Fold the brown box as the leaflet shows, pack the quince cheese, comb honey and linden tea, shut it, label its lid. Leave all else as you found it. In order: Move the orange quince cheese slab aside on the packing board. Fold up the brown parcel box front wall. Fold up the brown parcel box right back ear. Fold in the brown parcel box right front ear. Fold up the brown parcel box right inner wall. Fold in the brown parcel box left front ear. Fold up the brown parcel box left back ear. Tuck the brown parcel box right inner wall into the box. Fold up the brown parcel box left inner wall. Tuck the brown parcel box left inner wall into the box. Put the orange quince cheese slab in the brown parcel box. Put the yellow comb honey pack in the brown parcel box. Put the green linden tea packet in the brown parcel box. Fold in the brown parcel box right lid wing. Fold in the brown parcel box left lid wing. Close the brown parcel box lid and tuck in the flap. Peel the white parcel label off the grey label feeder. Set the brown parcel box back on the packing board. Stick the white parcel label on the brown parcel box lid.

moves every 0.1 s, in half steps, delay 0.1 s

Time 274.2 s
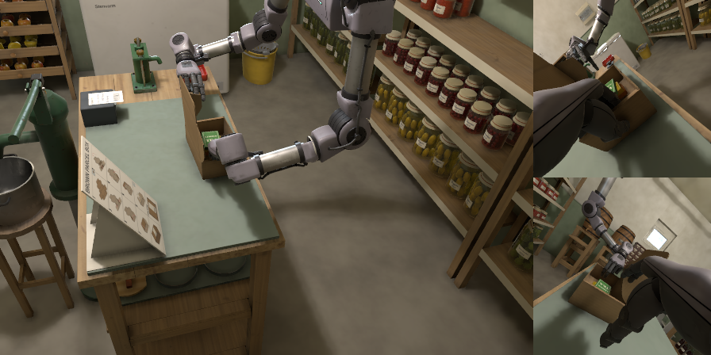C541 R455697579517583447526444421096t515488623i526605624m505607625r489540566l473537559e511652634 L485715514494598516525517405004t516458622i522438624m505439624r488457555l472460551e567658492

hold
hold
hold
R503502500
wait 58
R521496510t500507501i499494501m500497500 L501510510500486494500
R541492519t500510501i499490501m500493500 L497498517500474492500t501489496i499506499m500504499
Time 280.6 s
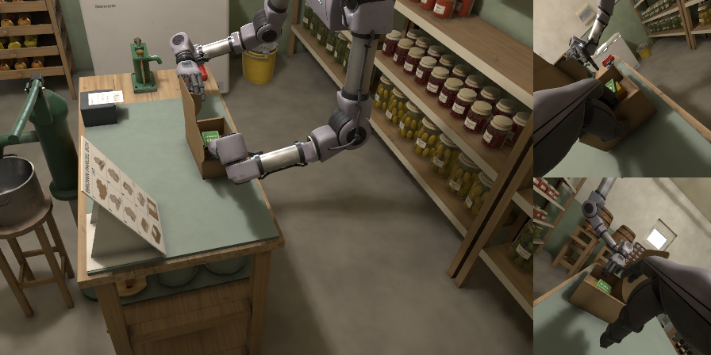C541 R455697579517583447526444421096t515488623i526605624m505607625r489540566l473537559e511652634 L485715514494598516525517405004t516458622i522438624m505439624r488457555l472460551e567658492

R553490526t500512501i499489501m500491500 L497496517501478493500t500496499i500502500m500501500
R546488525t500511500i499490500m500490500 Lt501500500i500499500m500500499
R541492510501500504500t500511500i499490500m500490500 Lm500500499
R537494498507500510500t500511500i499490500m500489500 Lt501500499i500499499m500499499
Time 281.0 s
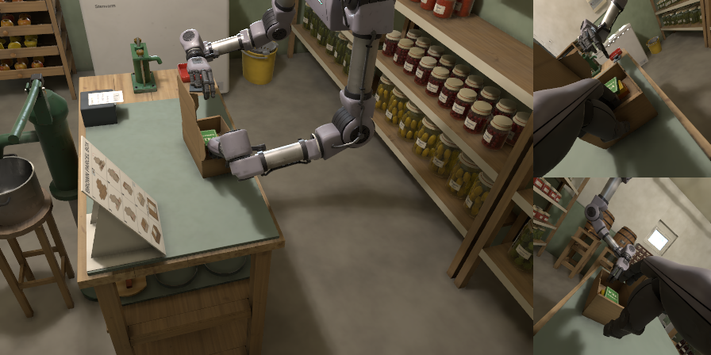C541 R464695584517583447526445421078t515501624i525592625m505597625r489540566l473537559e521652641 L485714516496599516538516409007t516460623i522438625m505438624r488457556l472460551e570658494

R531496483513500519500t500511500i499490500m500489500 Lt500500499i500498500m500499500
R524496473515500521500t500511500i499489500m500489500 Lt500502499i500496500m500497500
R522498468515500524500t500511500i499489500m500490500 Lt500510501i501493501m500494501r500501503l500501502
R522498468517498526500t500509500i499493500m500490500 L500494500t499509501i500498500m500497501r500502504l500502504
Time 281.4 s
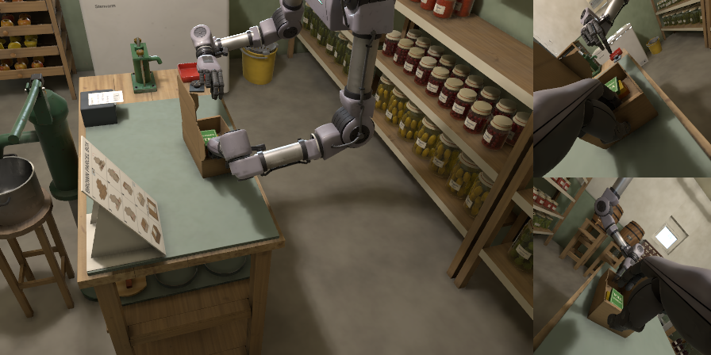C541 R471694581507589454532455417050t515515624i523579625m505582625r489540566l473537559e530652645 L485714516496599516538516409010t516461622i522435624m505436624r488457556l472460551e569658494

R524496468518498527500t500502500i500495500m500490500 L501460499t499510501i500496500m500496501r500501505l500501504
R522496468517500526500t500502500i500496500m500496500 L503424492501500501500t499510501i501494501m500493501r500501505l500501504
R519500468517500526500t500499500i500499500 L506422466506500503500t500512501i501490501m500490501r500501505l500501504
R513506470514500523500t500505499i500497499m500499499r500500499 L512442441513498504500t500512500i501489500m500489500r500501504
